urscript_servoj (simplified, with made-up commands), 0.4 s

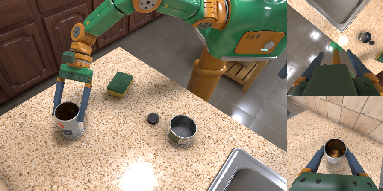R joints 146 56 112 75 85 55 -120, 305 -583 990, 73 -20 -66, -27 -96 -1, 64. L joints 148 -9 -125 53 -21 100 -131, 330 -18 1182, 0 0 -100, 0 -100 0, 80. Torso joints 825. Camera 653 -434 1486, -64 10 -76, 7 99 8
right: servoj([2.5515, 0.9750, 1.9511, 1.3005, 1.4881, 0.9602, -2.0924])
right: rq_move(52)
left: servoj([2.5815, -0.1621, -2.1762, 0.9280, -0.3720, 1.7386, -2.2808])
left: rq_move(0)
set_torso([0.825])

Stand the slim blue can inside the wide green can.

right: servoj([2.5871, 0.8889, 1.8790, 1.3350, 1.4658, 1.0161, -2.0393])
right: rq_move(67)
left: servoj([2.5826, -0.1590, -2.1763, 0.9322, -0.3722, 1.7369, -2.2810])
